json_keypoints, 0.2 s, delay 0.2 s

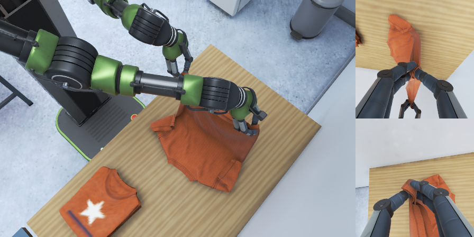R 737 210 280, 53 0 -85, -5 -100 -3, 0, tips 0 -7 145, 12 0 146, -12 3 146. L 459 212 281, 42 -9 -90, 2 100 -9, 0, tips 0 3 145, 12 -5 147, -12 -8 148. Base. Camera 750 -146 1102, -23 26 -94, 74 67 1
{"right": {"points": [674.0, 210.2, 381.8, 737.9, 219.9, 280.2, 736.9, 199.9, 279.6], "thumb": [0.0, -7.2, 145.0], "index": [11.5, 0.0, 146.2], "middle": [-11.5, 3.1, 146.3]}, "left": {"points": [408.4, 222.3, 389.6, 459.2, 221.9, 280.4, 458.7, 201.9, 282.1], "thumb": [0.0, 2.7, 144.6], "index": [11.5, -5.2, 146.8], "middle": [-11.5, -7.5, 148.0]}, "base": [0.0, 0.0, 0.000]}

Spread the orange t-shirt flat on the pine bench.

{"right": {"points": [674.3, 210.9, 336.4, 738.5, 220.5, 235.0, 737.5, 200.5, 234.4], "thumb": [0.0, 24.9, 123.2], "index": [11.5, -25.8, 130.0], "middle": [-11.5, -23.1, 130.8]}, "left": {"points": [408.1, 222.4, 343.9, 458.9, 221.8, 234.7, 458.4, 201.9, 236.4], "thumb": [0.0, -28.6, 122.3], "index": [11.5, 22.0, 130.9], "middle": [-11.5, 21.8, 130.7]}}
